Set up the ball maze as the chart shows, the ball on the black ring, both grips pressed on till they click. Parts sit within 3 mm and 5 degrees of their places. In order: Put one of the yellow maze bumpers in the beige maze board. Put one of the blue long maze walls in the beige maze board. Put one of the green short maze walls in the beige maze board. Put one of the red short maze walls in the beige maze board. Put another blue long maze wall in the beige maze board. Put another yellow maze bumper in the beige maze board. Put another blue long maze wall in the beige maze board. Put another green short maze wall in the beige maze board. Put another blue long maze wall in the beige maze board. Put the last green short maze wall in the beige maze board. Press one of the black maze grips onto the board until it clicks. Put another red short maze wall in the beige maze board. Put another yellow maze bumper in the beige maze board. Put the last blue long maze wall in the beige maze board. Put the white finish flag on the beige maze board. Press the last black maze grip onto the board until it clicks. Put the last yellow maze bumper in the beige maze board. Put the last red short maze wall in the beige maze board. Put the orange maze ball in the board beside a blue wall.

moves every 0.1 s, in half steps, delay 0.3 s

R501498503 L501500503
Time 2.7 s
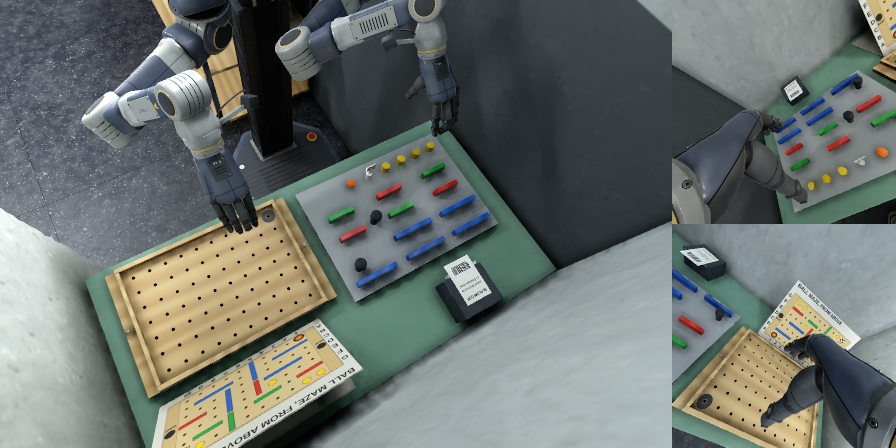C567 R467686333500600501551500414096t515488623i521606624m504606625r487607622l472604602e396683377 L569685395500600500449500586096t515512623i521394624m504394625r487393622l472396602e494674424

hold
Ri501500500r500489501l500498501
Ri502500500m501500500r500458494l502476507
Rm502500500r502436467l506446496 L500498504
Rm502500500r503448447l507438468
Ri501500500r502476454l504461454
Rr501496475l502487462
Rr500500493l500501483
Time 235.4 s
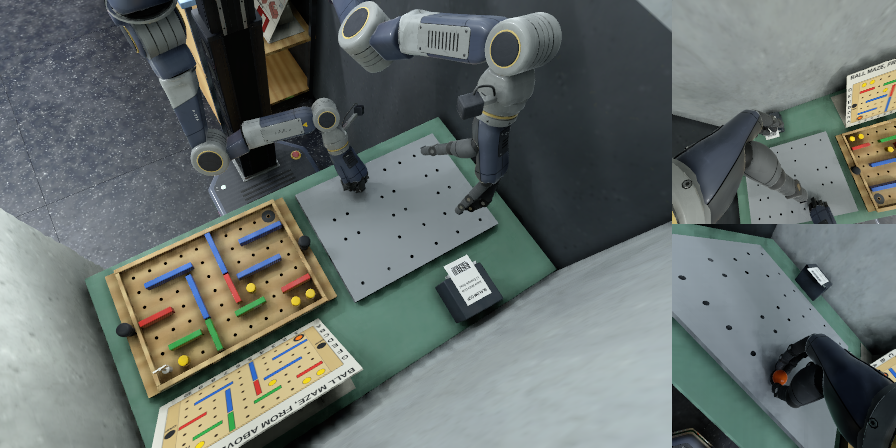C567 R533749382500600500571500429019t515530625i524563626m507564625r490540564l479539558e440715380 L560643327460591510442466573096t515512623i521394624m504394625r487393622l472396602e527630392

R496476500500502500500l501501498
R493468497500504500500r500500497l501501498
R476466489498514499500l500500498e496498494
R454470481498524499500r500500497l500500498e482506500
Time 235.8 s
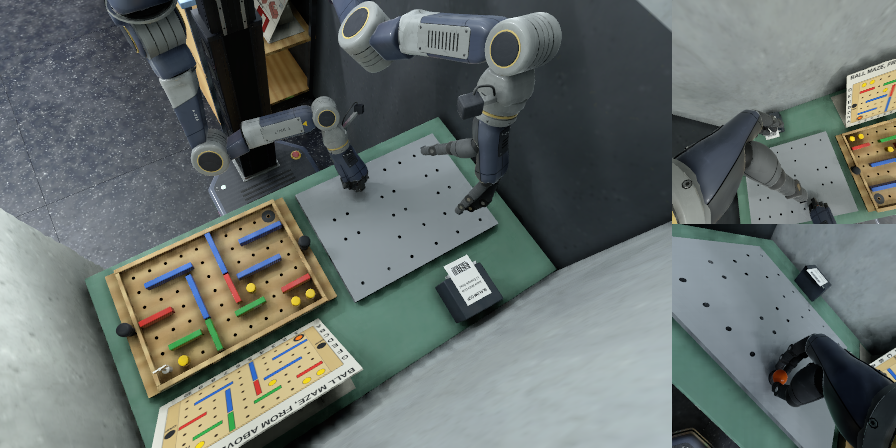C567 R533746382500600500570501429018t515530625i523563625m506563626r491540561l479540556e441715380 L560643327460591510442466573096t515512623i521394624m504394625r487393622l472396602e527630392

R439480474500530500500t500511497r499501498l500500498e471512511
R432486470502534501500e465516519
R429492469500536500500e463516522
R429494467499536502500r500501499l500501499e464516525
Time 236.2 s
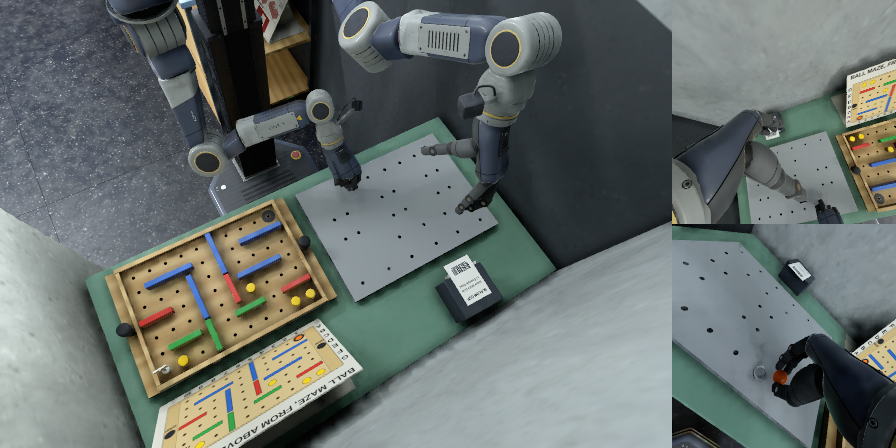C567 R525740378500600500558500419018t515530625i523563625m506563626r490540558l479540553e437716380 L560643327460591510442466573096t515512623i521394624m504394625r487393622l472396602e527630392

R429496467499536502500e467514529
R429498469499536502500
R430500469499536502500r500501499l500501499
R430500469499536502500
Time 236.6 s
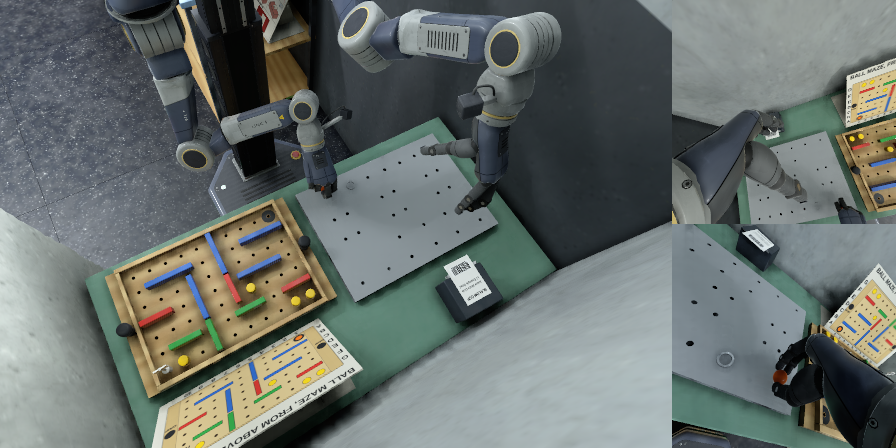C567 R509739370500600500534500406018t515530625i523563625m506563626r490541557l478541552e429720386 L560643327460591510442466573096t515512623i521394624m504394625r487393622l472396602e527630392

R429502469499536502500
R429502467500536500500
R431504468500536500500
R432504470499536502500
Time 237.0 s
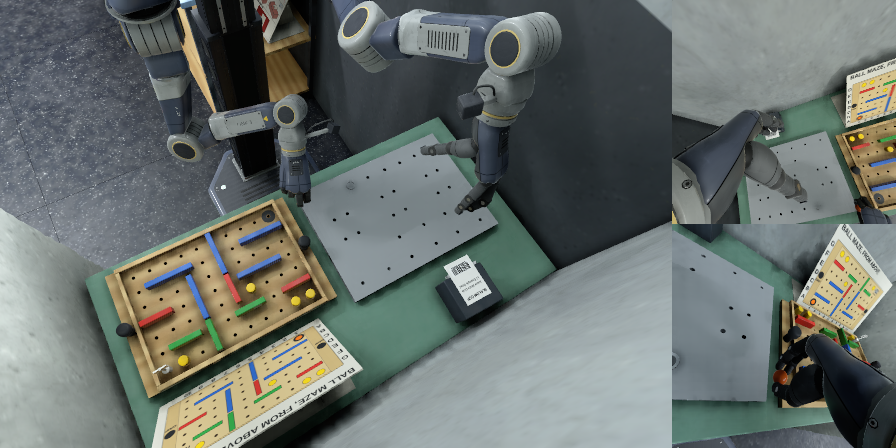C567 R494739363500600500508500400018t515530625i523563625m506563626r490542556l478542551e422723396 L560643327460591510442466573096t515512623i521394624m504394625r487393622l472396602e527630392

R438508473499532502500
R448510478499526502500
R468512487499516502500
R486514493
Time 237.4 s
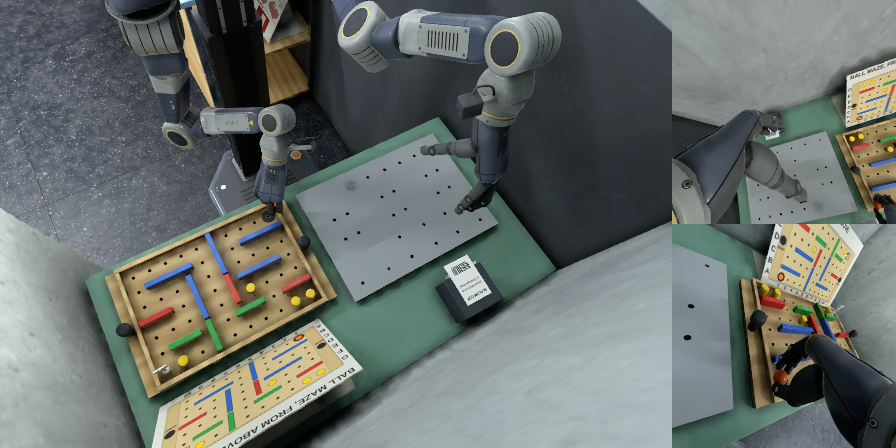C567 R480740356500600501481501402018t515530625i523563625m506563626r490542556l478542551e418724406 L560643327460591510442466573096t515512623i521394624m504394625r487393622l472396602e527630392

R496510498500502500500
R499504502
hold
hold
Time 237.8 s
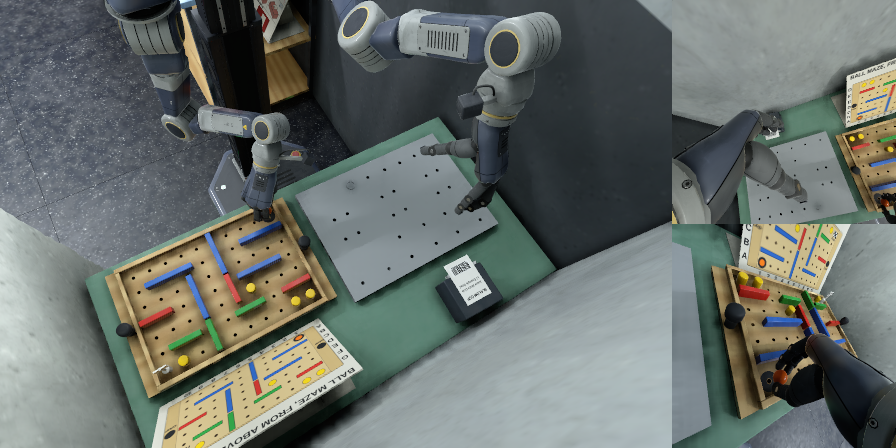C567 R475743354500600501474501403018t515530625i523563625m506563626r490542556l478542551e417724410 L560643327460591510442466573096t515512623i521394624m504394625r487393622l472396602e527630392

hold
R499500502
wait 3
R499514502
R497528501
R497526501
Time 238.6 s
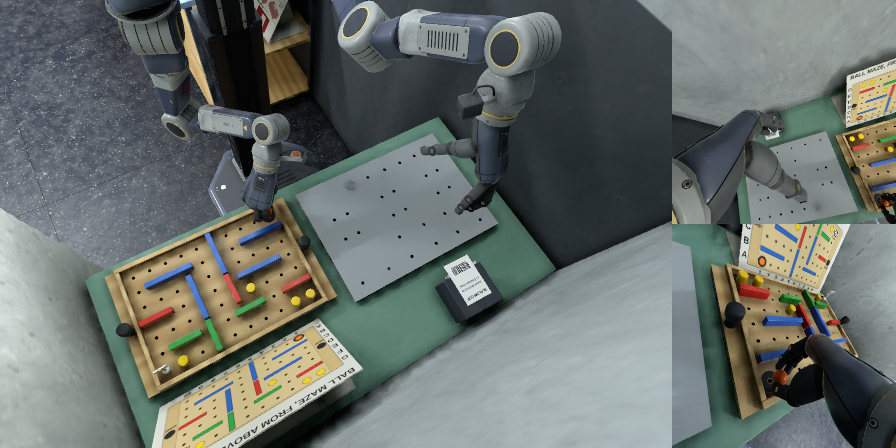C567 R475743354500600501474500403018t515530625i523563625m506563626r490542556l478542551e417724411 L560643327460591510442466573096t515512623i521394624m504394625r487393622l472396602e527630392

R499518502
R499510502
R499506502
hold
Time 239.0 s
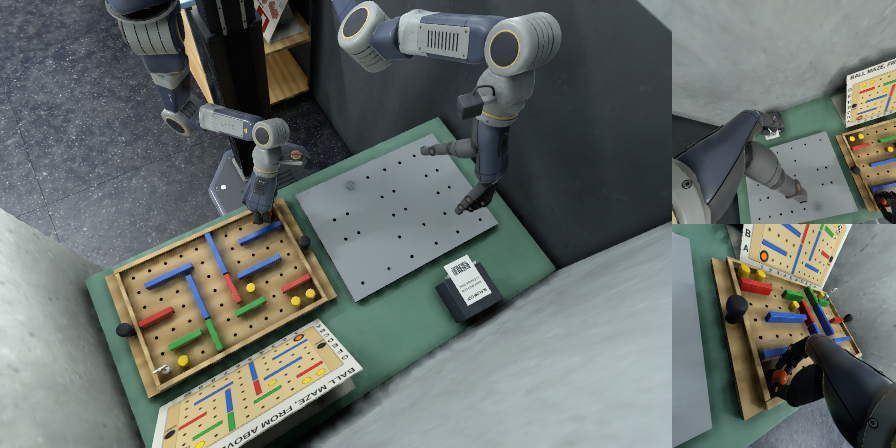C567 R475748354500600501474500403018t515530625i523563625m506563626r490542556l478542551e417724415 L560643327460591510442466573096t515512623i521394624m504394625r487393622l472396602e527630392

hold
Rt500508498i500497499m500496499r500501500
Rt500503500i500499500m500499500
Rt500499500i500501500m500501500r500499500
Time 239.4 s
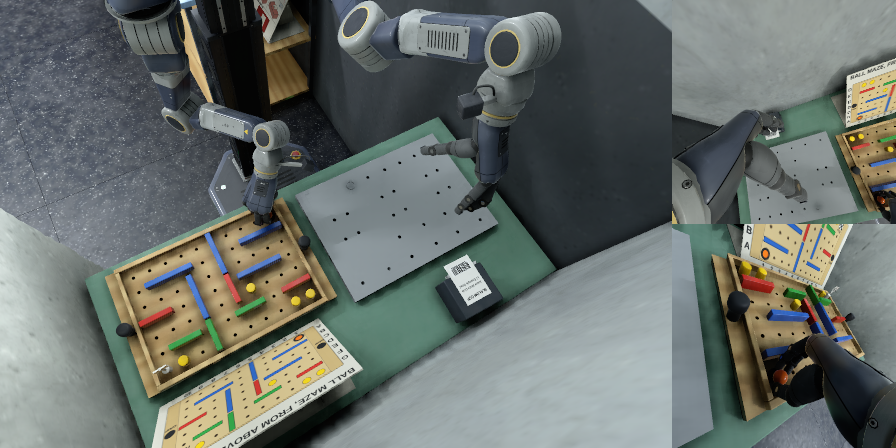C567 R475749354500600501474500403018t515530625i523563625m506563626r490542556l478542551e417724416 L560643327460591510442466573096t515512623i521394624m504394625r487393622l472396602e527630392

Rt500498500i500502500m500502500r500499500
Rt500497500i500504500m500503500
Rt500496500i500504500m500504500
Ri500502500
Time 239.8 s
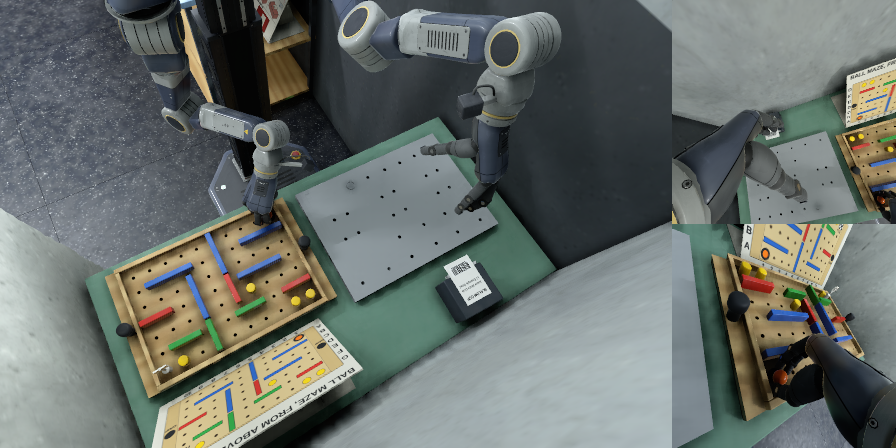C567 R475749354500600501474500403021t515528625i524564625m506564626r490542556l478542551e417724416 L560643327460591510442466573096t515512623i521394624m504394625r487393622l472396602e527630392

hold
Rt500497500
hold
Rt501497500
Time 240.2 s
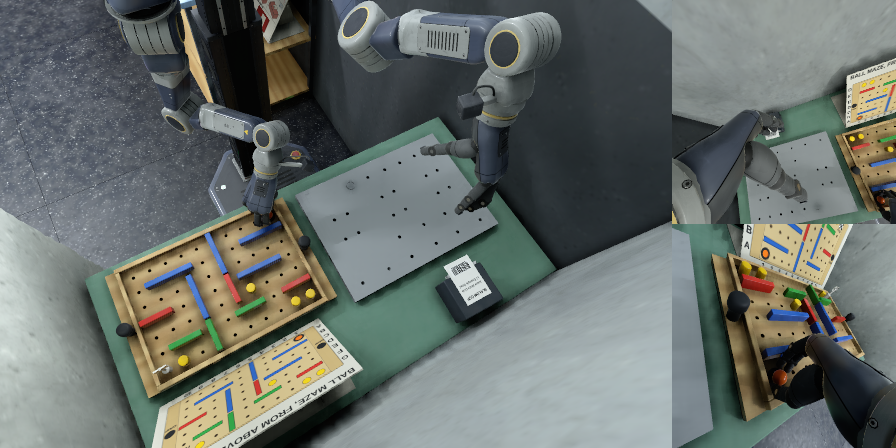C567 R475749354500600501474500403026t515526625i524567625m506568626r490542556l478542551e417724416 L560643327460591510442466573096t515512623i521394624m504394625r487393622l472396602e527630392

Rt501496500
R501496503
R501492503
R501488503t501496500
R499478502
R499466502
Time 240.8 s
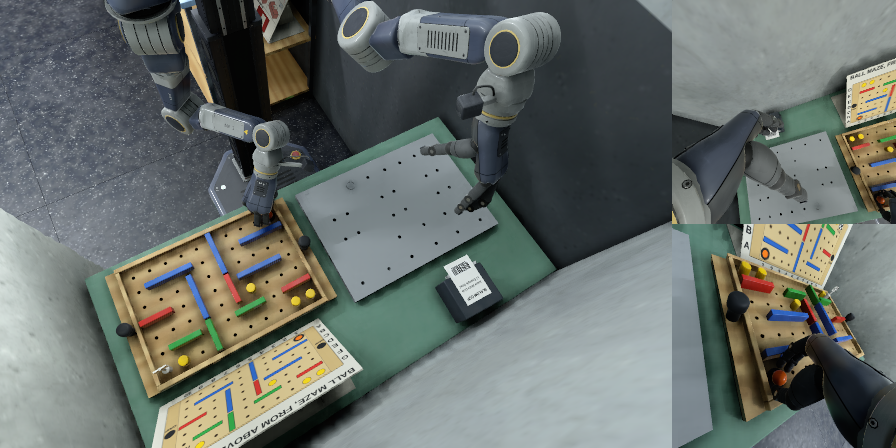C567 R475749354500600500474500403028t515525624i524567625m506569626r490542556l478542551e417724415 L560643327460591510441466573096t515512623i521394624m504394625r487393622l472396602e527630392

R497454501t500500501r500499502l500499501
R497444496t500502500i500501500r500497503l501497503
R493434486t500503500r500499506l500499504
R489432473l500499503e514490414
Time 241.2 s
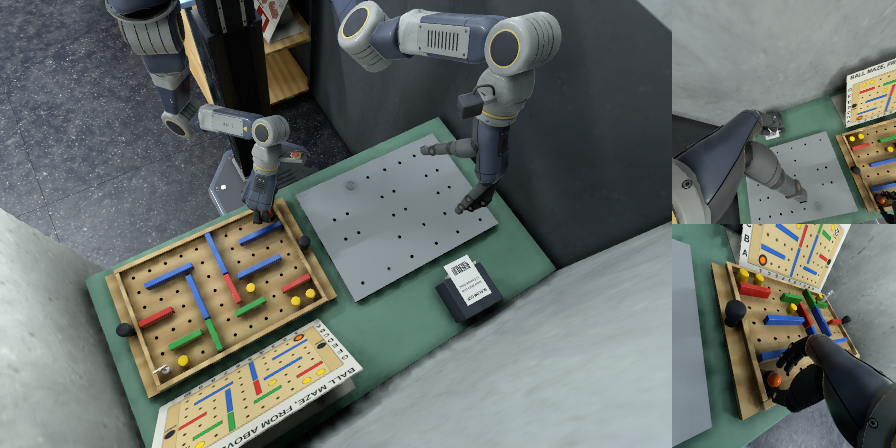C567 R475742354500600500474500403031t515522624i524567625m506569626r490542557l478542551e418724410 L560643327460591510441466573096t515512623i521394624m504394625r487393622l472396602e527630392

R482444449r500500504
R474464428t499501500l500500503
R474482428r500500502
R478494439r500500502
